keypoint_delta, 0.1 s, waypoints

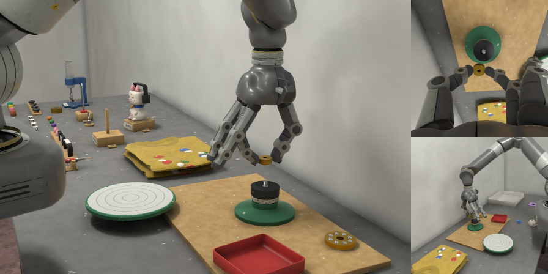R 115 326 1007, -1 100 0, -96 -1 -27, 24, tips 0 -26 176, 30 107 171, 0 21 178, -30 98 175. Camera 453, 0 28 96, 100 1 0

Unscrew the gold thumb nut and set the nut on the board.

R502507542488500487512500513t500510497i500502499m500486495r500500500
